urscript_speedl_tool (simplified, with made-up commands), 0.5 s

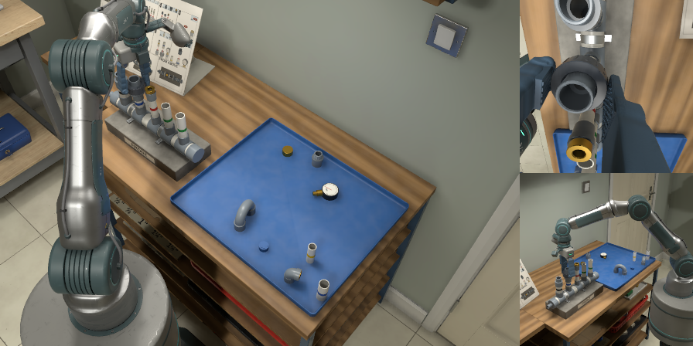R -332 1006 1159, -1 100 0, 83 1 56, 56. Base. Camera 1209, 1 78 63, 100 -1 0

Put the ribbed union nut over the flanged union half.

speedl(in_tool([-0.016, -0.001, 0.000, -0.01, 0.00, 0.60]), a=5)
rq_move(103)
set_base([0.000, 0.000, 0.000])
